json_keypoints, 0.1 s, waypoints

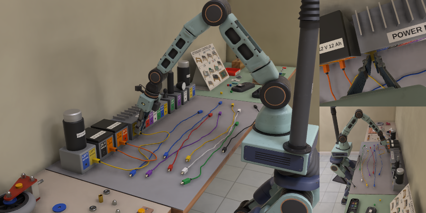R 603 60 55, 39 1 -92, 2 -100 0, 12. Base. Camera -226 1261 661, 48 -81 -33, -86 -50 -3
{"arm": {"points": [556.9, 59.0, 166.0, 603.0, 76.5, 55.4, 603.5, 44.2, 55.2]}, "base": [0.0, 0.0, 0.000]}

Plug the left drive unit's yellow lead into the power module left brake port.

{"arm": {"points": [555.4, 59.9, 166.3, 601.4, 71.4, 55.5, 601.7, 50.9, 55.5]}, "base": [-0.3, 0.4, 0.000]}
